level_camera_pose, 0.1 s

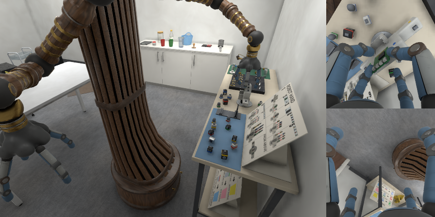R -417 468 360, 0 100 0, 43 0 90, 195, tips 0 -110 179, 109 0 179, 0 109 179, -109 0 179. L 532 513 1028, 3 100 -1, 42 -1 91, 45, tips 0 32 178, 32 0 178, -1 -33 178, -63 0 191. Base. Camera 1448, -2 56 83, 100 3 0
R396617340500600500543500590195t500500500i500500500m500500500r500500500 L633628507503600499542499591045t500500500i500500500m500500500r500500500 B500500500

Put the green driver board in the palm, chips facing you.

L632630507504600499542500591030t500481490i501500500m499528485r498500500
